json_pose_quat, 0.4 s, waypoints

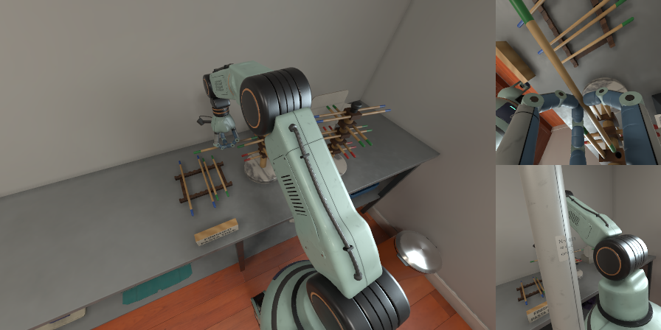R 584 56 222, -17 1 -98, 49 -87 -9, 6, tips 0 -9 133, 15 8 133, -7 3 133. Base. Head -22 50. Camera 40 181 766, 59 -24 -77, -38 -93 0
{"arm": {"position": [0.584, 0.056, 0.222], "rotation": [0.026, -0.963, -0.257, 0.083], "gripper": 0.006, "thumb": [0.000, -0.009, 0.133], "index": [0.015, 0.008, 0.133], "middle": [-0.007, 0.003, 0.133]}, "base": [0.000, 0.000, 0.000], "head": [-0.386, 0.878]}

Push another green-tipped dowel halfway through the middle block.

{"arm": {"position": [0.584, 0.025, 0.225], "rotation": [0.026, -0.960, -0.267, 0.077], "gripper": 0.000, "thumb": [0.000, -0.005, 0.130], "index": [0.010, 0.005, 0.130], "middle": [-0.002, 0.001, 0.130]}}
